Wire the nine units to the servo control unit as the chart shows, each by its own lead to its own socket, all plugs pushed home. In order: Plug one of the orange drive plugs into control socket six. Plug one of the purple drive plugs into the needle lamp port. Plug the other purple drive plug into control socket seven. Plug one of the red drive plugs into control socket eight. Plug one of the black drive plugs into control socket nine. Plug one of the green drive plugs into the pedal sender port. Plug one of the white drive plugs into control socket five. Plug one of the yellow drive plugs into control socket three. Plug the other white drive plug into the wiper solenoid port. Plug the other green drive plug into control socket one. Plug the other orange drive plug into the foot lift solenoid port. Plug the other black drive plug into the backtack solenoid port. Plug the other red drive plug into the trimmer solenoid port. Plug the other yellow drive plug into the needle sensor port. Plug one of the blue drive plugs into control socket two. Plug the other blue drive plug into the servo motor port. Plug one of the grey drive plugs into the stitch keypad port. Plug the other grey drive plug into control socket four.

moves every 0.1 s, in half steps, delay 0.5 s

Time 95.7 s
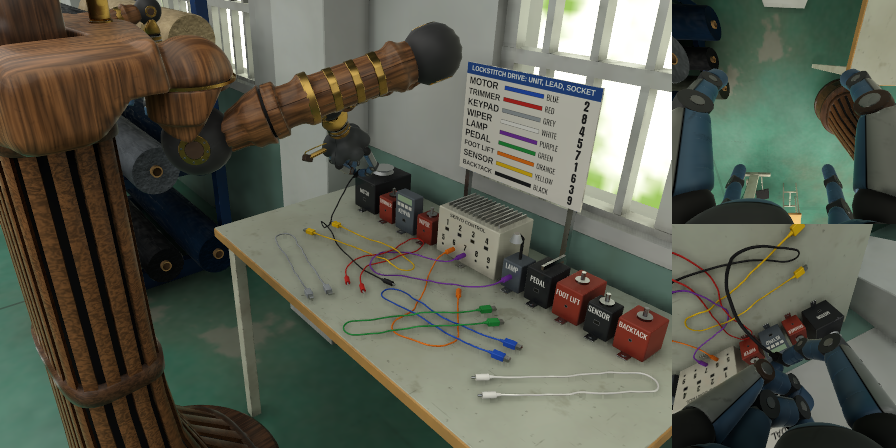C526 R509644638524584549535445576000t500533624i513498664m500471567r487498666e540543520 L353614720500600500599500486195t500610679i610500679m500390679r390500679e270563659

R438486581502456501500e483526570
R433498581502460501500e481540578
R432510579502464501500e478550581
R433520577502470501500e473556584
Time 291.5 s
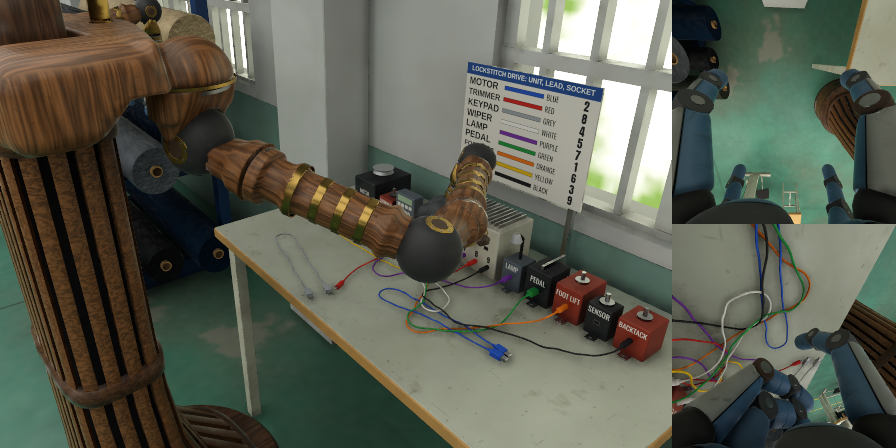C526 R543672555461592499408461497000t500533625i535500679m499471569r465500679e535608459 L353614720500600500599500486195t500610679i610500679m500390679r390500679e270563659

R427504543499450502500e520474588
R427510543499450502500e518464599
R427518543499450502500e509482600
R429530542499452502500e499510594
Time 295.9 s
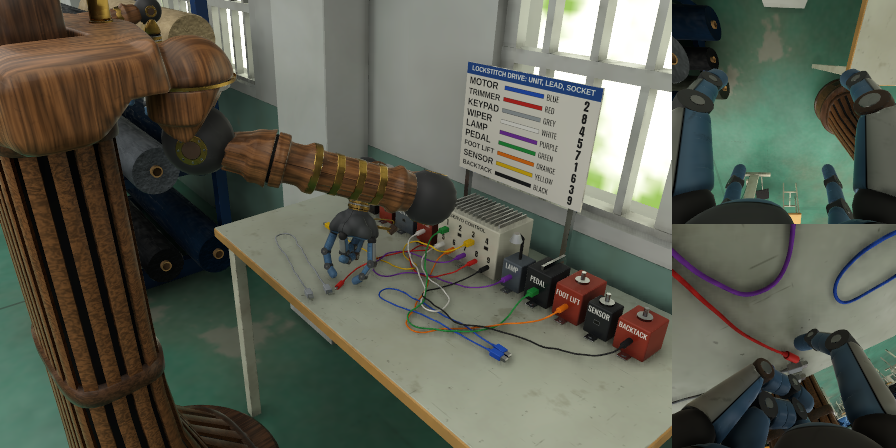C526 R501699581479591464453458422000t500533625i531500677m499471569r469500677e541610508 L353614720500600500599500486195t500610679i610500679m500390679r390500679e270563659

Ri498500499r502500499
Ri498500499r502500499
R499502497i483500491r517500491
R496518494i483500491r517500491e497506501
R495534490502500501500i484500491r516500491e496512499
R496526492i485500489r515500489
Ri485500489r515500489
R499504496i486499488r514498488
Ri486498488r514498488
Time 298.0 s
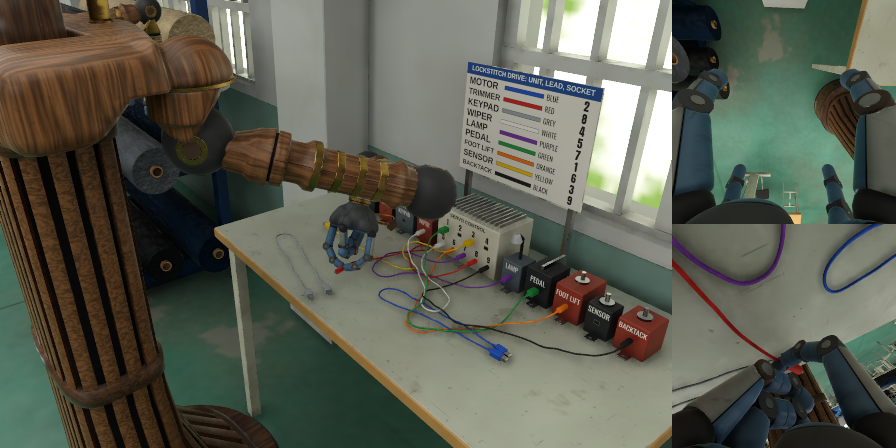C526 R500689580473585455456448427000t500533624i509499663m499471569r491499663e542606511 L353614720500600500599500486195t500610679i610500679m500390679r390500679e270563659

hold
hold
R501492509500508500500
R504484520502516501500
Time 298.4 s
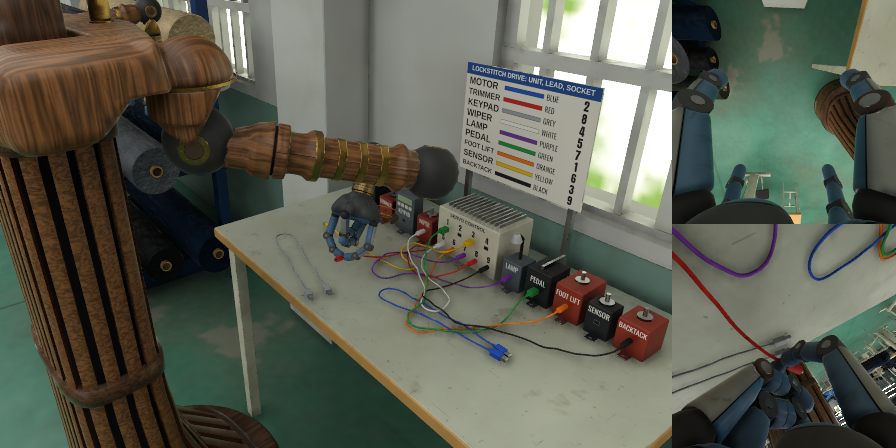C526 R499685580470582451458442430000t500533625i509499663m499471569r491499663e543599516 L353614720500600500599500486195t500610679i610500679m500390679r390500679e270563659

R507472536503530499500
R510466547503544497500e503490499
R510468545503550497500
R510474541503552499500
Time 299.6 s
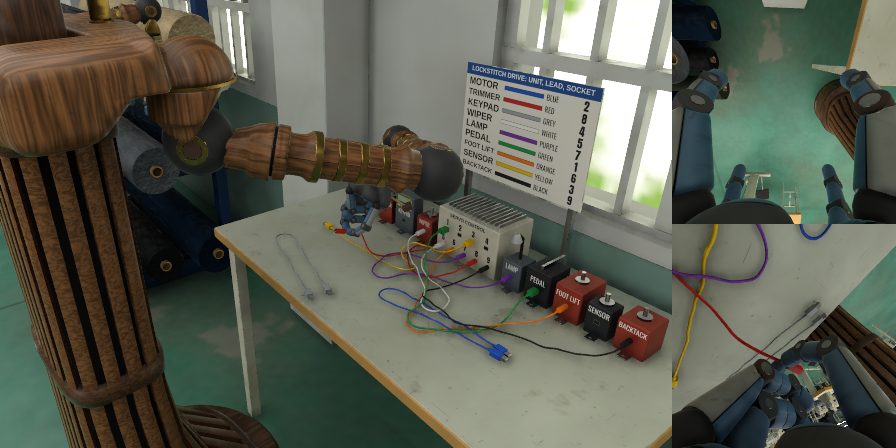C526 R503675600449584482420446473000t500533625i509499663m499471569r491499663e544598509 L353614720500600500599500486195t500610679i610500679m500390679r390500679e270563659

R503494524501550496500e502496469
R503496522501550496500e502490473
R504498520501550496500
R502498520499550496500
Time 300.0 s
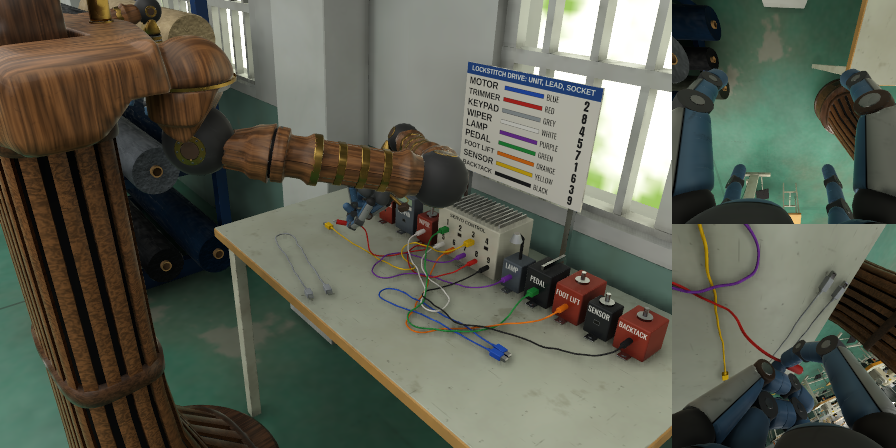C526 R504673607450586505414449509000t500533624i509499663m499471569r491499663e545599501 L353614720500600500599500486195t500610679i610500679m500390679r390500679e270563659

R502498520499552496500
R501498521499552497500e502486492
R501498521499550497500e503482503
R501498521499550497500e502486507
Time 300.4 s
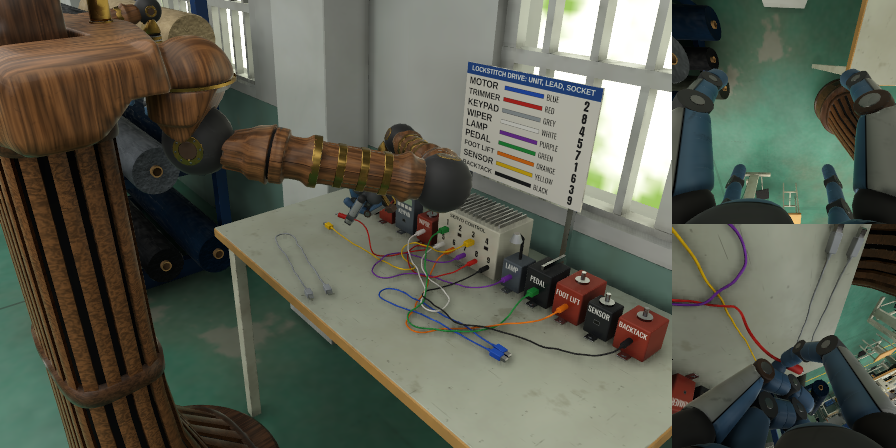C526 R505673614457588522422452541000t500533625i509499663m499471569r491499663e545597495 L353614720500600500599500486195t500610679i610500679m500390679r390500679e270563659

R501498521499550497500e502488513
R501498521499550497500
R501498523497550497500
R501498523497550497500
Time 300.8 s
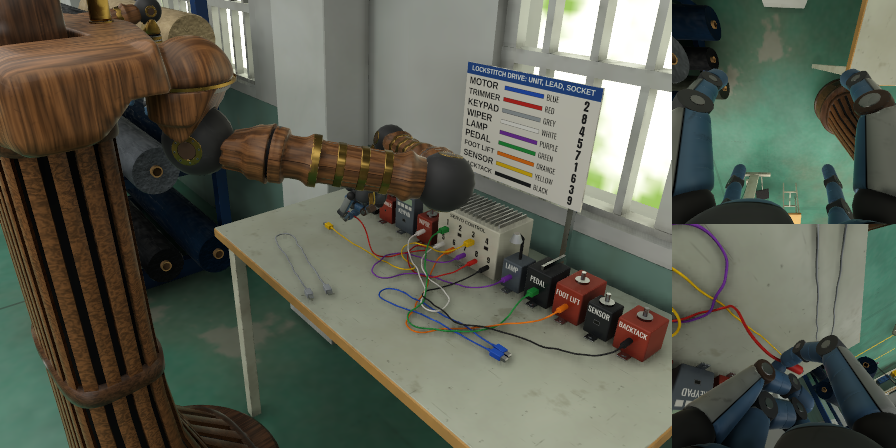C526 R506672619469589533440455566000t500533624i509499663m499471569r491499663e545594493 L353614720500600500599500486195t500610679i610500679m500390679r390500679e270563659

R501498523496550499500
R503500524498552499500
R502500526496552499500e495514549
R500502525496550499500e492514556
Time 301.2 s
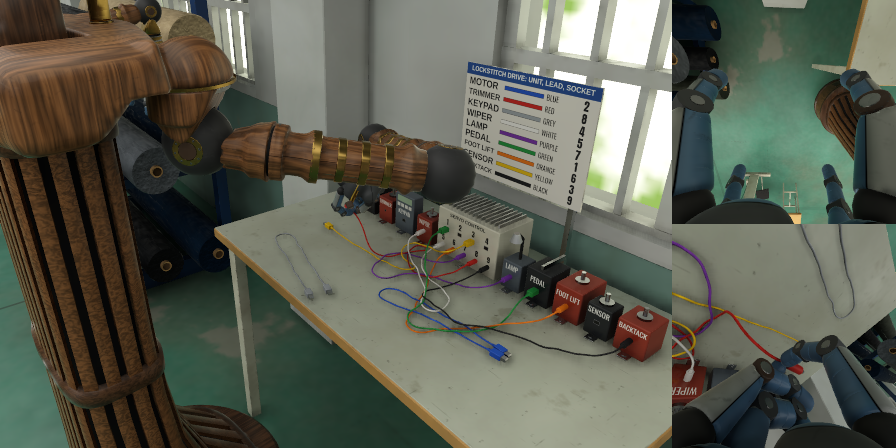C526 R507673625485590540468457584000t500533625i509498663m499471569r491499663e546593497 L353614720500600500599500486195t500610679i610500679m500390679r390500679e270563659

R501506528496550499500e490514562
R503508530496550499500e487520565
R503510535496550499500e483522570
R503514537497550501500e478526573
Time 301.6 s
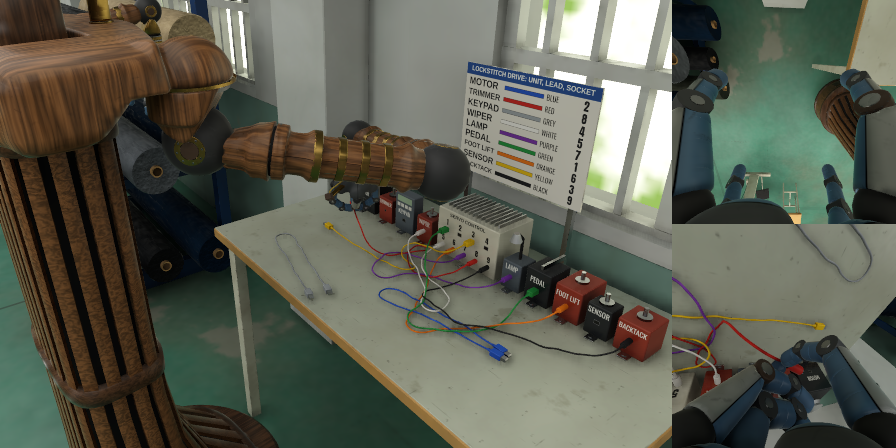C526 R508673631502592540506460592000t500533624i509498663m499471569r491499663e545595505 L353614720500600500599500486195t500610679i610500679m500390679r390500679e270563659

R505524544497550501500e475524578
R507536551497550501500
R510548558498544499500
R518556561498536499500
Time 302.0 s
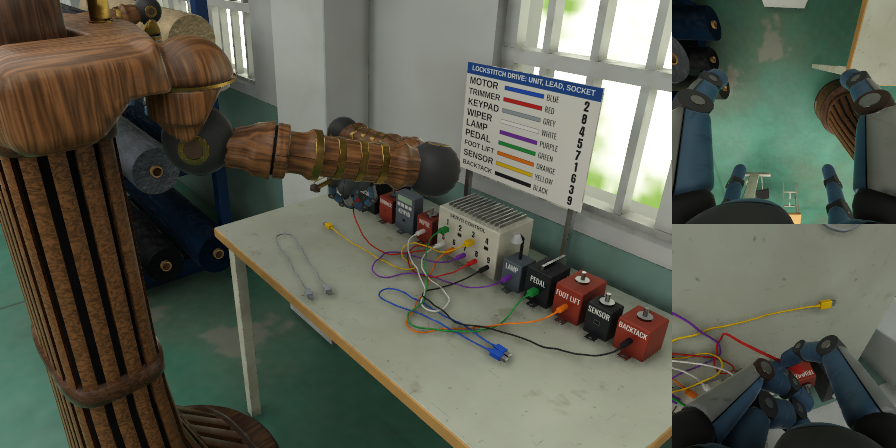C526 R509675638515593534536463585000t500533624i509498663m499471569r491499663e542599519 L353614720500600500599500486195t500610679i610500679m500390679r390500679e270563659

R528554555500524500500e464526564
R535548547500516500500e472516548
R537536535
R534528526503502499500
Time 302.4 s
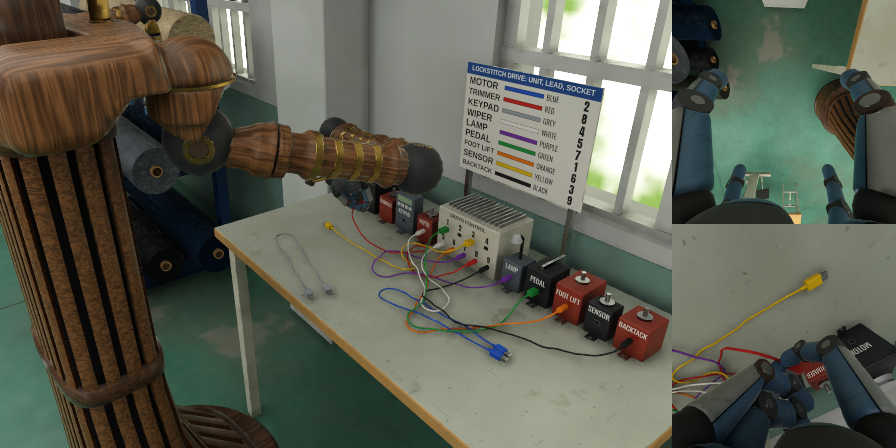C526 R512684651525594524567466566000t500533625i509498663m499471569r491499663e536606536 L353614720500600500599500486195t500610679i610500679m500390679r390500679e270563659

R524516516
R514508509
R508502502
hold
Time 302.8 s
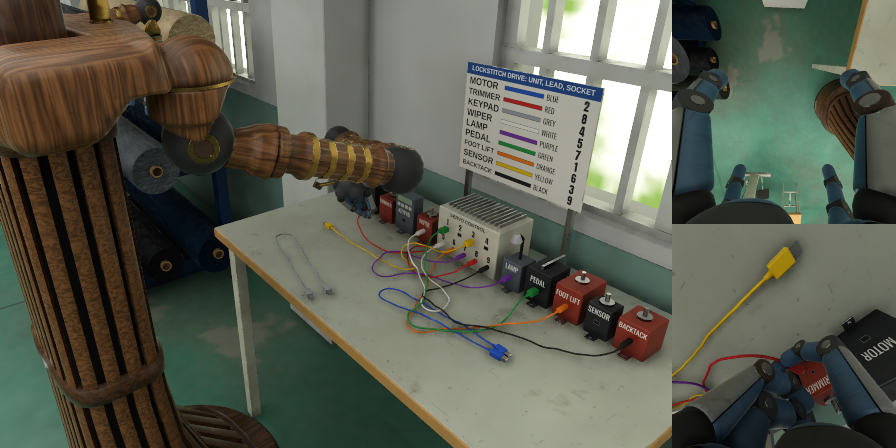C526 R519694660527594520574467558000t500533624i509498663m499471569r491499663e529611547 L353614720500600500599500486195t500610679i610500679m500390679r390500679e270563659

hold
hold
hold
R503498499500502500500
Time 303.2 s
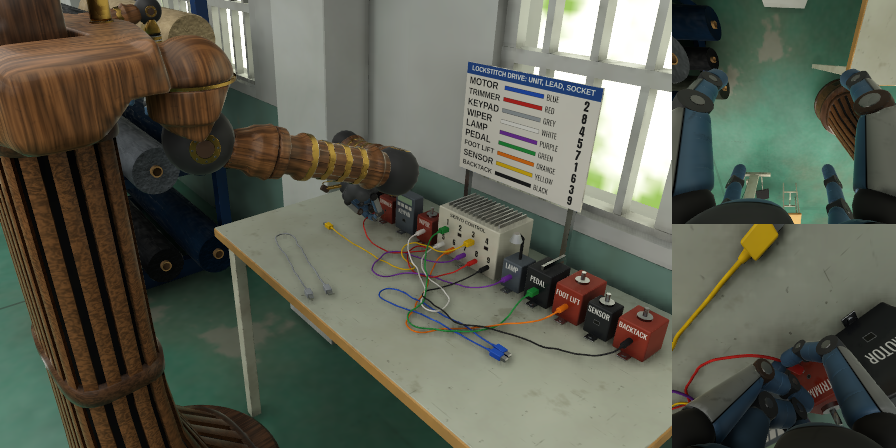C526 R522697663527594520574466558000t500533625i509498663m499471569r491499663e528612548 L353614720500600500599500486195t500610679i610500679m500390679r390500679e270563659

R506500502
R509500505502502501500
R511498506502504501500
R511498504
R508498502
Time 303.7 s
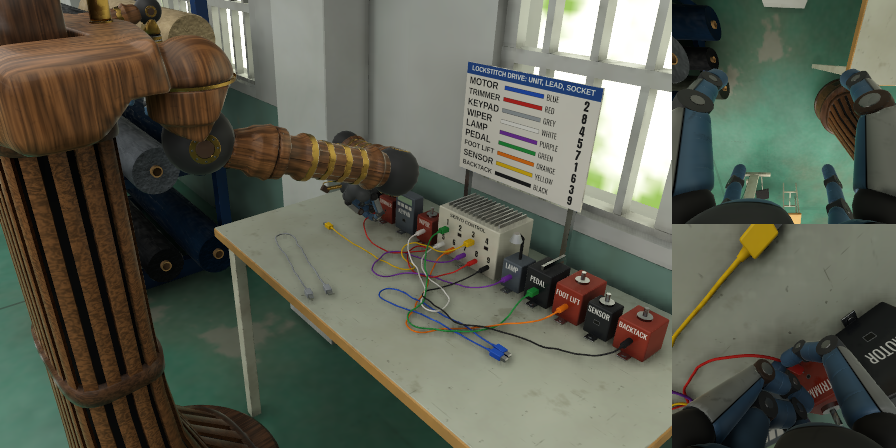C526 R523697663527594520574466557000t500533624i509498663m499471569r491499663e528612548 L353614720500600500599500486195t500610679i610500679m500390679r390500679e270563659

R507500504
R507498504
R506498502
R506498502
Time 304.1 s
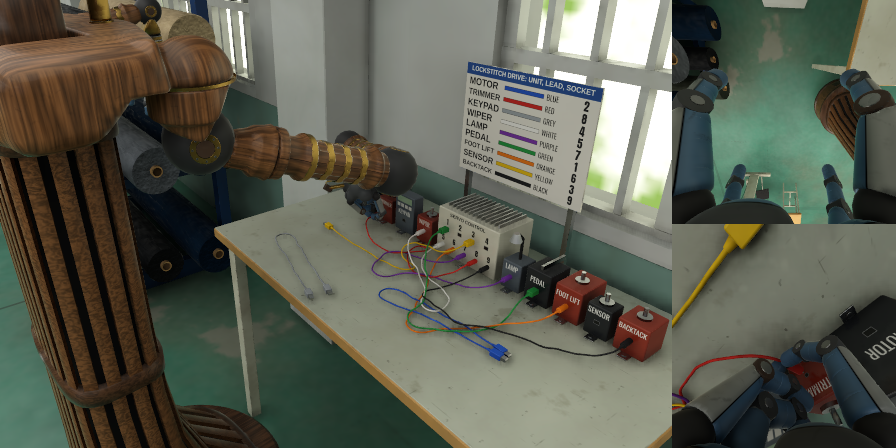C526 R525697664527594520576466556000t500533624i509498663m499471569r491499663e527612549 L353614720500600500599500486195t500610679i610500679m500390679r390500679e270563659

Re498494508
hold
hold
hold
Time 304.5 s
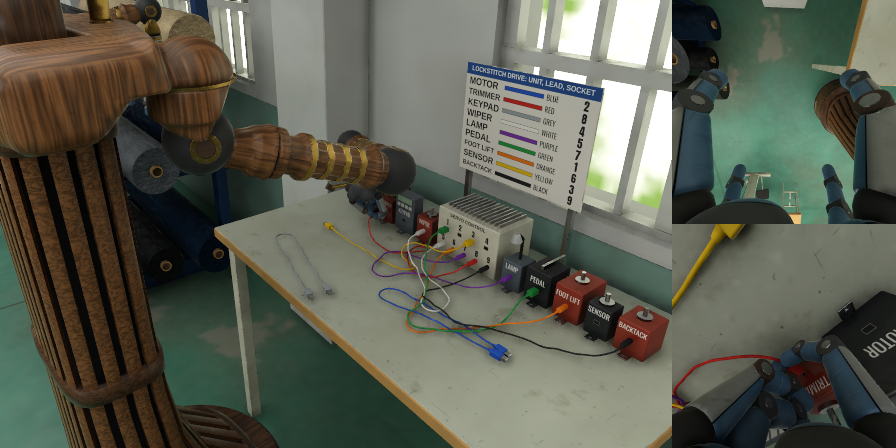C526 R527697666527594520576466556000t500533625i509498663m499471569r491498663e527612550 L353614720500600500599500486195t500610679i610500679m500390679r390500679e270563659

R504496499500502500500
R508494502
R510492503
R510492503
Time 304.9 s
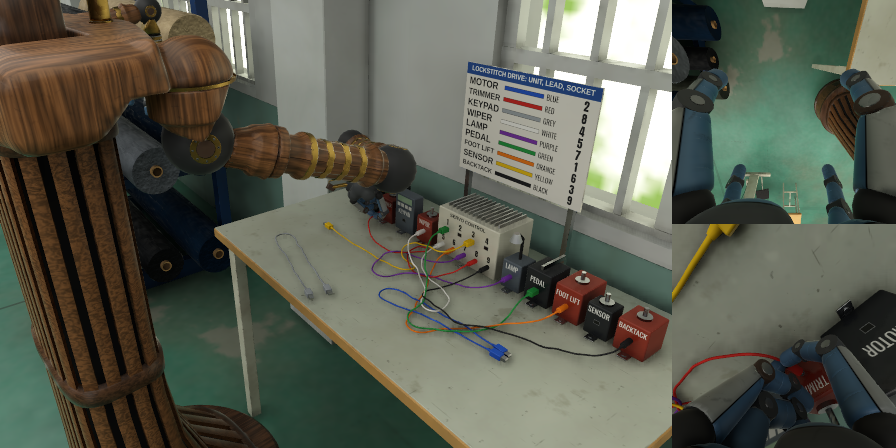C526 R527697666527594520576466556000t500533624i509497663m499471569r491498663e527611550 L353614720500600500599500486195t500610679i610500679m500390679r390500679e270563659

R511492504
R511492504
R513492506
R515494507
R516494507
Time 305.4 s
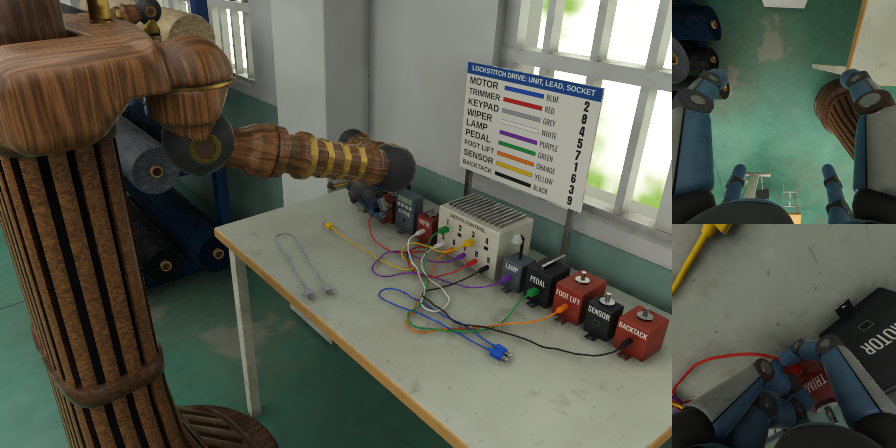C526 R528696667527594520576466555000t500533625i509495663m499471569r491496663e527611551 L353614720500600500599500486195t500610679i610500679m500390679r390500679e270563659

R516494507503502499500
R516494507
R515494505
R515494505
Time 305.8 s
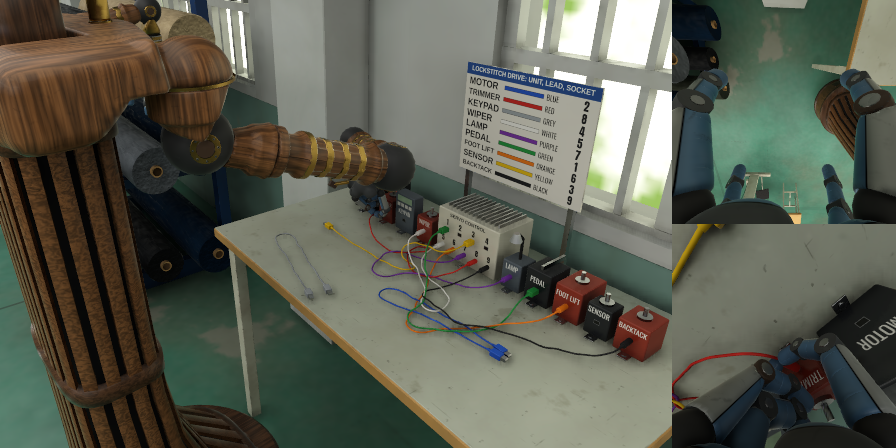C526 R528695667527594520576466556000t500533624i509493663m499471569r491493663e527611552 L353614720500600500599500486195t500610679i610500679m500390679r390500679e270563659

hold
hold
R506496500
R501496496i492505494r509506494
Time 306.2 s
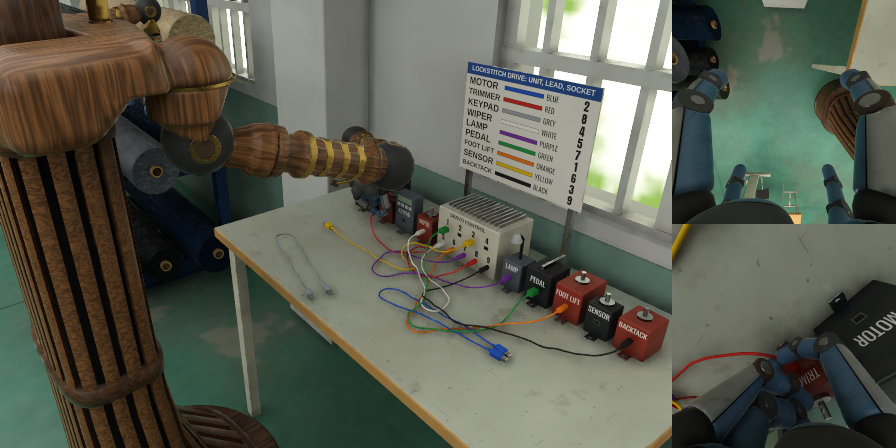C526 R530695668527594520576466555000t500533625i509491663m499471569r491491663e526610552 L353614720500600500599500486195t500610679i610500679m500390679r390500679e270563659

R498498493500502500500
R495500490r509503494
R491500489e500498500
R489500488i491501493e500498500
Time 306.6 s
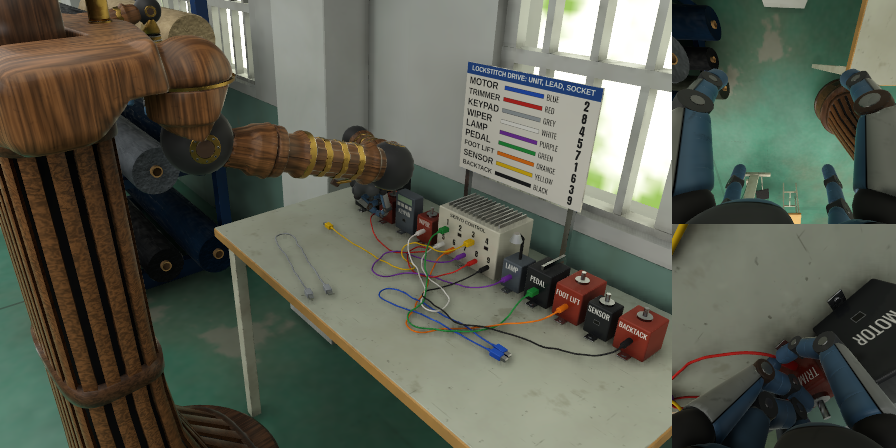C526 R530695668528594520576466555000t500533625i509491663m499471569r491491663e526611552 L353614720500600500599500486195t500610679i610500679m500390679r390500679e270563659

R490500491e499500502
hold
hold
hold
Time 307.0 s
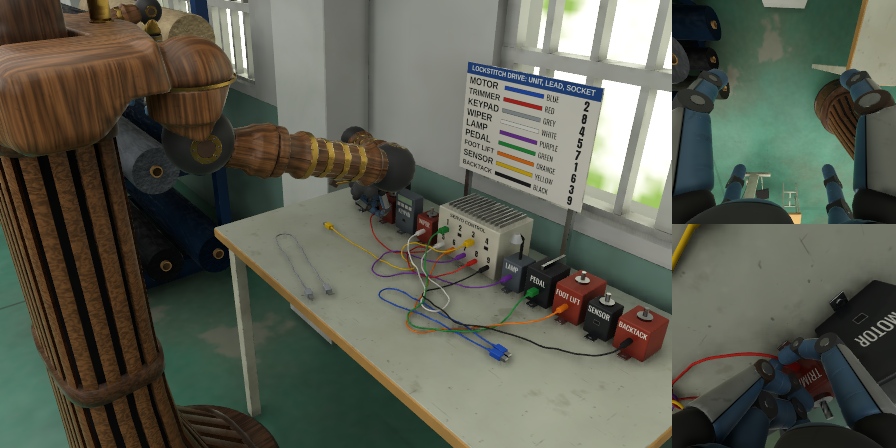C526 R529695667528594520577466554000t500533624i510495663m499471569r491495663e527611551 L353614720500600500599500486195t500610679i610500679m500390679r390500679e270563659

hold
Ri502500500r498500500
Ri502502500r498502500
Ri502503500r498503500
